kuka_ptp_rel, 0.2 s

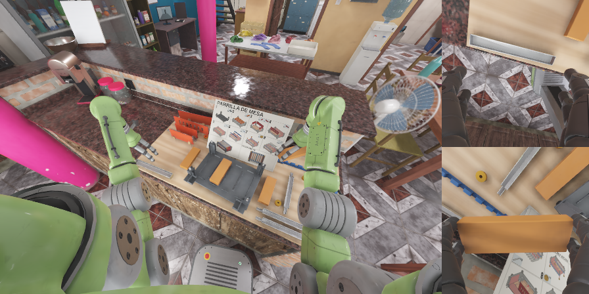R joints 7 2 90 21 124 143 0, 562 -250 1128, 6 0 -100, -46 89 -3, 126, tips 18 -81 142, 18 80 142, -18 80 143, -18 -81 142. L joints 36 -7 91 32 68 -157 122, 441 457 1114, 0 0 -100, 0 -100 0, 126, tips 18 74 147, 18 -74 147, -18 -74 147, -18 74 147. Torso joints 826. Base. Camera 109 14 1667, 62 11 -78, 17 -99 0

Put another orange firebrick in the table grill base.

R: PTP_REL {A1 -4.93, A2 -10.69, A3 5.35, A4 6.10, A5 -0.45, A6 -0.23, A7 -2.01}
L: PTP_REL {A1 0.01, A2 0.05, A3 -0.06, A4 0.00, A5 -0.01, A6 0.02, A7 -0.03}
